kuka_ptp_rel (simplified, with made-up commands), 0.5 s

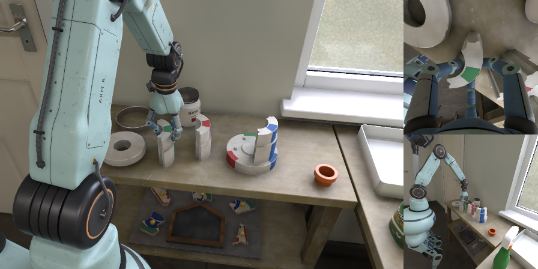R joints -8 19 116 -1 38 67, 417 58 97, 0 0 -100, 52 -85 0, 40, tips 0 -26 147, 25 15 146, -25 15 146. Torso joints 291. Base. Camera -242 -322 693, 72 30 -62, 40 -92 3

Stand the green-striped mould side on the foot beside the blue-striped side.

PTP_REL {A1 0.12, A2 0.07, A3 0.06, A4 0.02, A5 -0.11, A6 -0.13}
GRIP(20.1)
SET_thumb({thumb_x 0.0, thumb_y 7.0, thumb_z -2.5})
SET_index({index_x -7.2, index_y -4.4, index_z -3.0})
SET_middle({middle_x 6.6, middle_y -4.6, middle_z -2.6})
